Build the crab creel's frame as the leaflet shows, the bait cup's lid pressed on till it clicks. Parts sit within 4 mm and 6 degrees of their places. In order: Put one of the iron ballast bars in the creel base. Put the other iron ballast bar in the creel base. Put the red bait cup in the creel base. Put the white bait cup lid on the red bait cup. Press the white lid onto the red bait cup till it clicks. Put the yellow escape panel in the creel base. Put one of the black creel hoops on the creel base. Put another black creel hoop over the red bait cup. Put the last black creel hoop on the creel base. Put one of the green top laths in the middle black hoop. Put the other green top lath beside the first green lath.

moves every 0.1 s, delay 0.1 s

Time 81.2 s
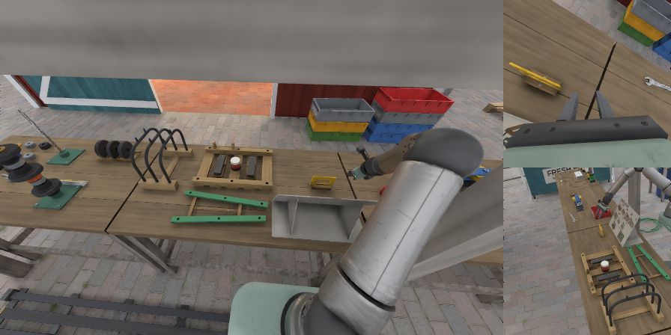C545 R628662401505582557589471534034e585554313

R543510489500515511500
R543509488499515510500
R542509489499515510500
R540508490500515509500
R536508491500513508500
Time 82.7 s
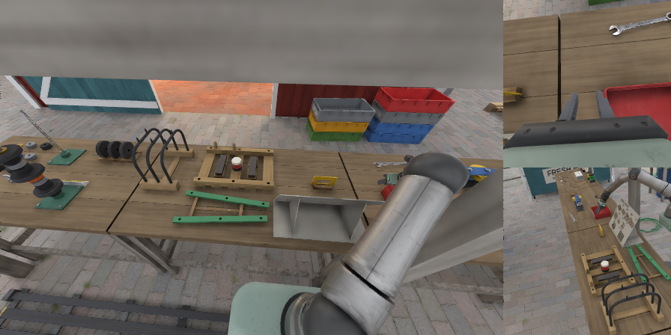C545 R664670391505584554600501491034e599572316

B500550500
B500557500
B500560500
B500559500
B500556500
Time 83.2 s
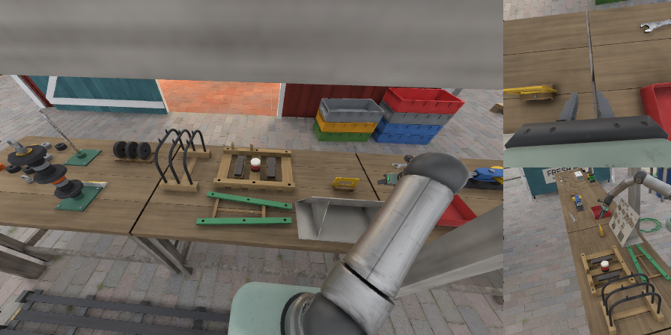C545 R664670391505584554600500491034e602572316

B500550500
B500540500
B500528500
B500514500
hold
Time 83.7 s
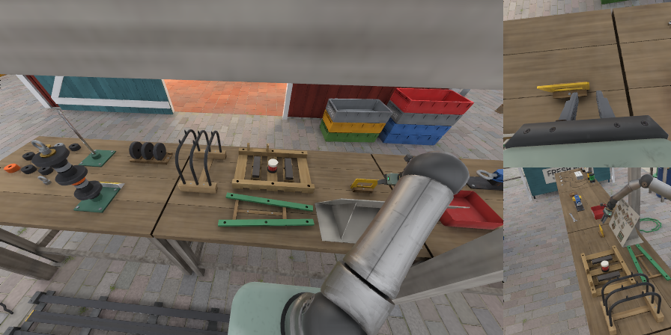C545 R665670391505584554600500490034e599572316

hold
hold
hold
hold
hold
R498501500501500500500
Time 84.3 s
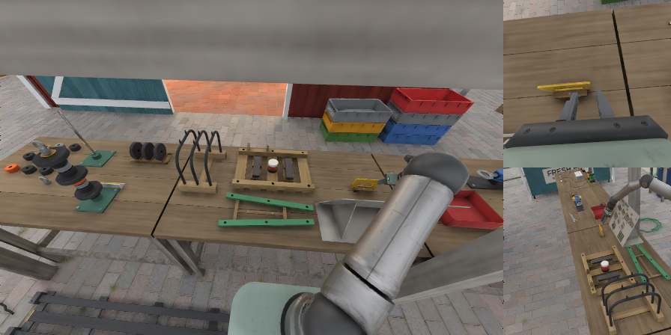C545 R664670391505584554600500491034e598572316

R497505500502500500500
R498516501503500500500
R498526501504500500500
R499524500503500499500
R500515500
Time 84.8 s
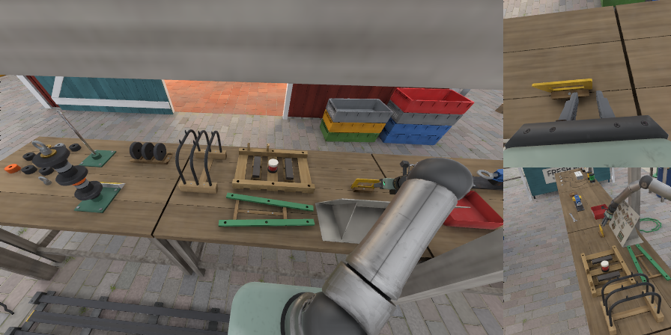C545 R663678391505581558600501490034e601574315

R500508500
hold
hold
hold
hold
hold
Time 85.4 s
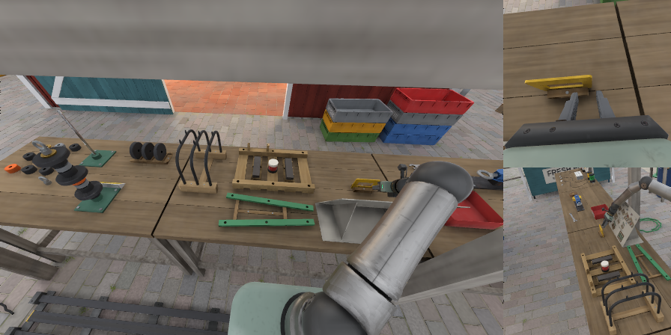C545 R663681391506581558600500491034e603577315

hold
hold
R501500500
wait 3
R500502503
R501505507
R502508511
